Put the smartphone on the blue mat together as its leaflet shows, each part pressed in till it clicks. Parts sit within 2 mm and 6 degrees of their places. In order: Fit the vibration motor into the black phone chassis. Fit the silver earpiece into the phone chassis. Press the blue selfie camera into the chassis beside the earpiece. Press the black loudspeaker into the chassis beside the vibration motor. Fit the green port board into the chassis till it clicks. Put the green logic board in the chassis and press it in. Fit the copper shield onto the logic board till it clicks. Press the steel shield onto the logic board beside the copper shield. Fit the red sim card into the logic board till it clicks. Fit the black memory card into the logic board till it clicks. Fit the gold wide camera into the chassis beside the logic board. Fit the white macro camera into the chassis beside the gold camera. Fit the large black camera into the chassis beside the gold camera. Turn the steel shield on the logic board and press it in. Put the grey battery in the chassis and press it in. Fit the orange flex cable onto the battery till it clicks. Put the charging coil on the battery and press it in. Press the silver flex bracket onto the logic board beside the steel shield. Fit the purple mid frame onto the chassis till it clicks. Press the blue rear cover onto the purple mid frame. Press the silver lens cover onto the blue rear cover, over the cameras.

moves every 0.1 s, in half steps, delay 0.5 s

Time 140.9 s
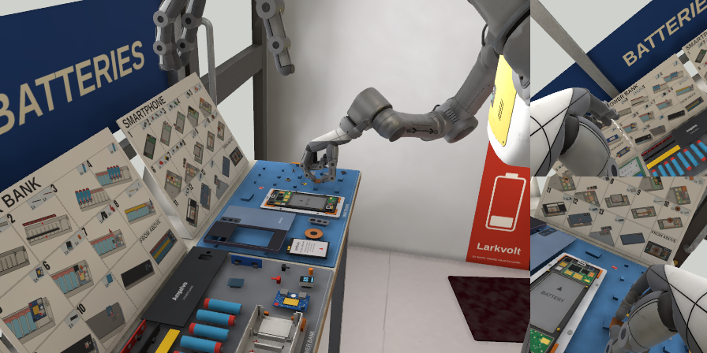C525 R533645546492598481405498532001t518539622i519565623m507547573r489544565e632622595 L490530385500600500596500473104t509510633i525388635m506387635r489387631e569533334

hold
R500500500
hold
hold
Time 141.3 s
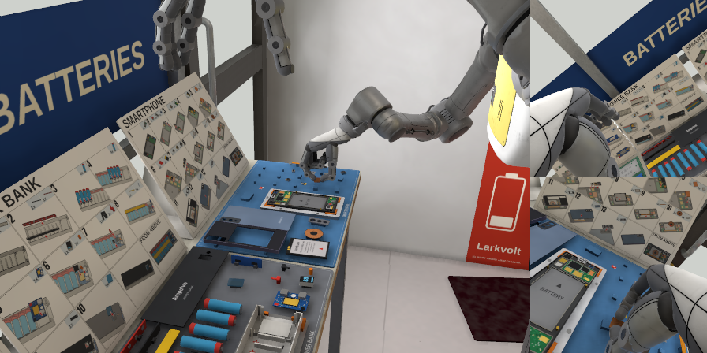C525 R533645546493599485405498532001t518539622i519565624m507547573r489544565e631622594 L490530385500600500596500473104t509510633i525388635m506387635r489387631e569533334

hold
R493494493
R482490484500498500500
R466490471
R451494461500498500500
